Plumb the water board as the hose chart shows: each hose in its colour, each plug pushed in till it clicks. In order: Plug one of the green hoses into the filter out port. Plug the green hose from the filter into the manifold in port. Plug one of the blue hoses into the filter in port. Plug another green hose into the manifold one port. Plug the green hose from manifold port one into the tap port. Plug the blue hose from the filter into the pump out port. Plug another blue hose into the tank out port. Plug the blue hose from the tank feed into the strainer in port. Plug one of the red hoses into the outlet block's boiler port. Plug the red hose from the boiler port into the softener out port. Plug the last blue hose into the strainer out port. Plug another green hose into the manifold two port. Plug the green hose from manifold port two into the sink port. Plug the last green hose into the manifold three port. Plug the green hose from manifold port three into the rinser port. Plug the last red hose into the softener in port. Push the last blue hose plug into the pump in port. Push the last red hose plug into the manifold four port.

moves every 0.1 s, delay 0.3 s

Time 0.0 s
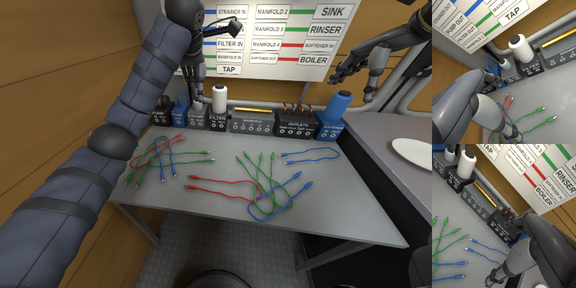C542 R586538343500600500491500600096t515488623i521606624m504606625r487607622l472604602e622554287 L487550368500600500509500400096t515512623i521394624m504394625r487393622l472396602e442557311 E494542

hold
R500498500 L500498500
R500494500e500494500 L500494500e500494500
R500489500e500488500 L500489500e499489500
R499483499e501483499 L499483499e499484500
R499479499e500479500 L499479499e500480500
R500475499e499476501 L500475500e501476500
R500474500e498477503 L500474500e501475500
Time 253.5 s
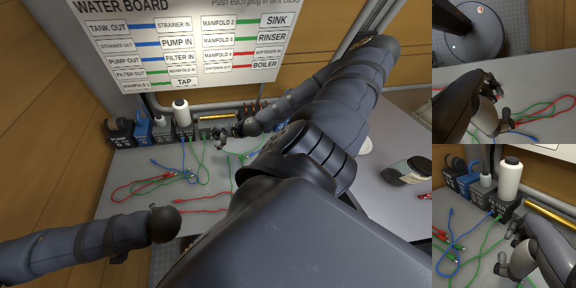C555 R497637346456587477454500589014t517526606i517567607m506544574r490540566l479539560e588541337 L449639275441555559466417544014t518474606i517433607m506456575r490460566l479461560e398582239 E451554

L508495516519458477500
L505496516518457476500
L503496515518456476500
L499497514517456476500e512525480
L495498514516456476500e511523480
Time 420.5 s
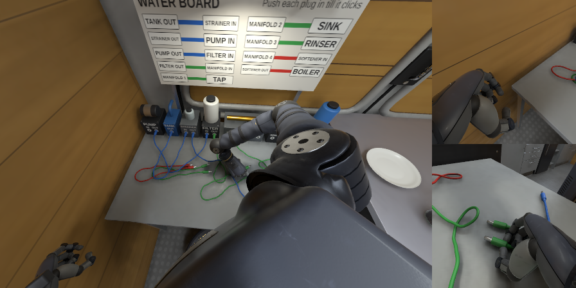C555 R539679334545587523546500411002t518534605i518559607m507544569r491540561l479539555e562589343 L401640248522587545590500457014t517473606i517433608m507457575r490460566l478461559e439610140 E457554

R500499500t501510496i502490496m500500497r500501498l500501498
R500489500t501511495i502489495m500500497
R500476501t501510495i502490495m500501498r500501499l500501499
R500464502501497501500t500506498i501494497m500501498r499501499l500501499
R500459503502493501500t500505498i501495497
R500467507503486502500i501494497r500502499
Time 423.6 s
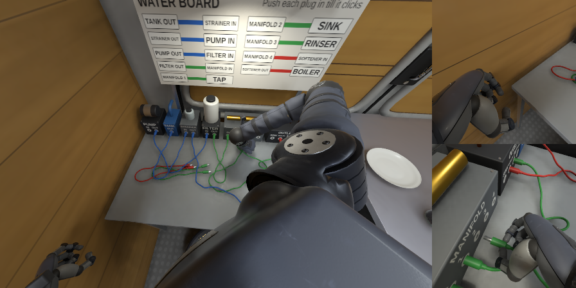C555 R539669368479587544596527492003t518534606i519559608m507545562r490543556l478542551e581570341 L401640248522587545590500457014t517473606i517433608m507457575r490460566l478461559e439610140 E457554

R500500505
R501500506
R500500504
hold
hold
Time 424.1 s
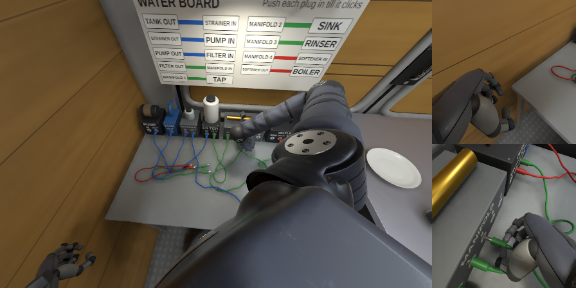C555 R539669372478588543596528493003t518534606i519559608m507545562r490543556l478542551e582569341 L401640248522587545590500457014t517473606i517433608m507457575r490460566l478461559e439610140 E457554

hold
R500500501506501499500t501508496i501492496m500500501
R500500503510503499500t502510495i502490495
R501500507507502500500t502511495i502489495
R501500510503501500500t501509496i501492496
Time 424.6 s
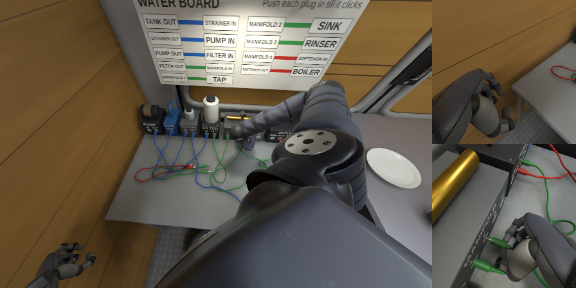C555 R539669372478586546596528493003t518534606i518558607m507545562r490543556l478542551e581570341 L401640248522587545590500457014t517473606i517433608m507457575r490460566l478461559e439610140 E457554

R501500507t500503499i500497499
R499500500t501499500i500501500e497498502
R499499494t501498500i500502500
R499499490499501500500
R501500491
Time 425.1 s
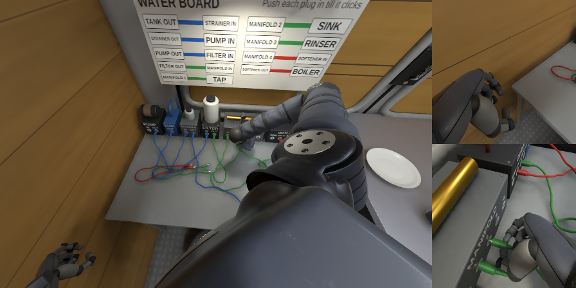C555 R539669374480583552596528493004t517533606i518559608m507545563r490543556l478542551e580571342 L401640248522587545590500457014t517473606i517433608m507457575r490460566l478461559e439610140 E457554

Ri500501500m500499503r500499502l500499501
Rt500501500m500498507r500498506l500498505
R500500500t499504500i500496500m499499511r500497510l501498509
Rt499505500i500495500
Ri501495500r500500504
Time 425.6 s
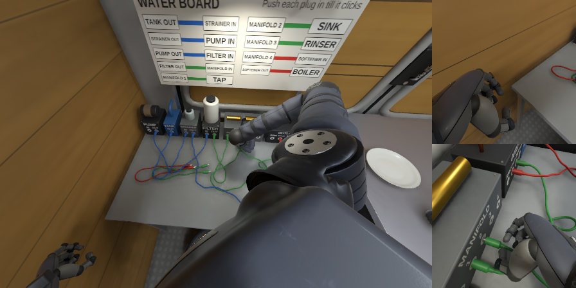C555 R539669371480583552596528492006t518532606i518561608m507544565r490542557l478541551e580571342 L401640248522587545590500457014t517473606i517433608m507457575r490460566l478461559e439610140 E457554

Rt500499500i500495500
Rt501497500i501495500
Rt501502498i501496497
Rt502512493i503489492m500500497r500500498l500500498
Rt503522487i504482485r500500497
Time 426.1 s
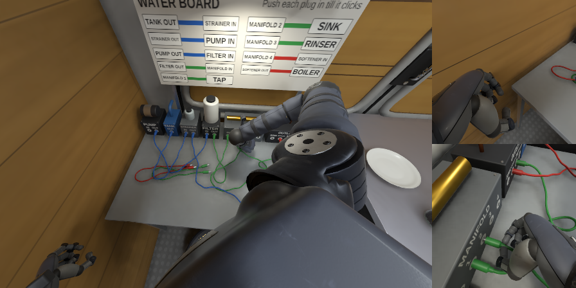C555 R539669371480583552596528491000t517534606i519555609m506544574r490540566l479539560e580571341 L401640248522587545590500457014t517473606i517433608m507457575r490460566l478461559e439610140 E457554

Rt503523486i505480485m500500497l501500497
R500500501m500500497r500500497
R500500502i505479484m500500497r500500497l501500497
R499500506t503523484i505478483m500500497
R499499511m500500497r500500497l500500498 L500500500
